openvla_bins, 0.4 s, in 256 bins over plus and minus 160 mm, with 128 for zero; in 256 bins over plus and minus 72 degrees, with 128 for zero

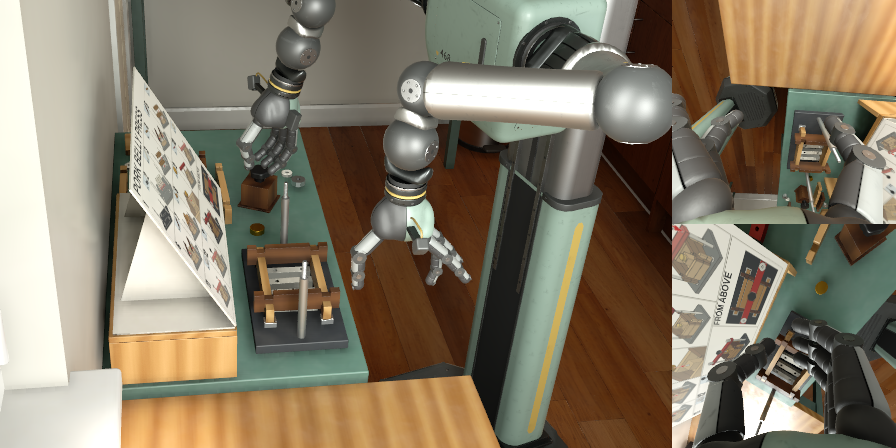R -142 -116 1738, -33 80 50, 72 -13 68, 19, tips 0 -19 145, 23 18 146, 0 18 147, -23 17 146. L 91 82 1445, -6 83 55, -98 4 -17, 96, tips 0 58 145, 23 -102 129, 0 -56 147, -23 -102 129. Base. Camera 1078, 6 -83 -55

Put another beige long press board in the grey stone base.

99 90 191 105 157 158 39 128 128 128 128 128 128 128 128 128 128 128 128 128 128 128 128 128 128 195 128 128 128 128 128 128 128 128 128 128 128 128 128 128 128
